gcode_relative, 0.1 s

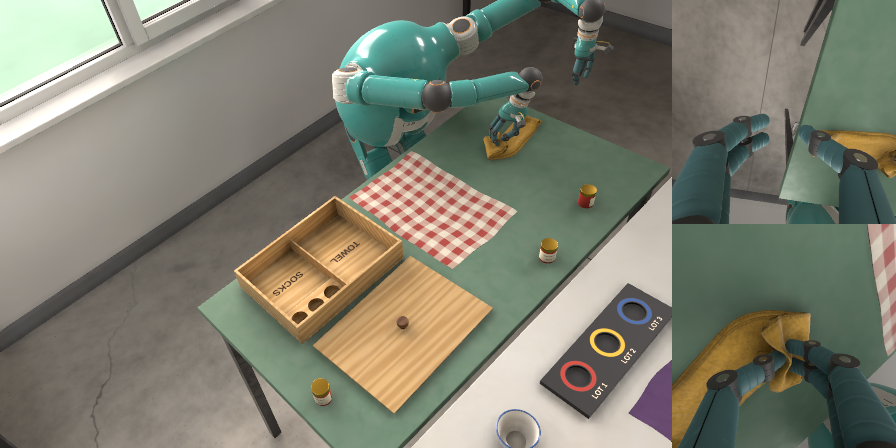R 426 124 44, -13 -32 -94, -33 -88 35, 0, tips 0 -6 142, 12 9 145, -12 10 145. L 437 447 153, 1 0 -100, 38 -93 1, 32, tips 0 25 146, 12 -24 147, -12 -24 147. Base. Camera 1594 -989 1368, -64 26 -72, 50 86 -13

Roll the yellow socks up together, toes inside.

T1 G91 G1 X0.2 Y2.8 Z0.0
T1 M100 (thumb) 0.0 -2.0 1.0
T1 M100 (index) 0.0 1.1 1.1
T1 M100 (middle) 0.0 1.1 1.1
T2 G91 G1 X0.0 Y0.0 Z0.0 A0.0 B0.0 C0.0 S32.0
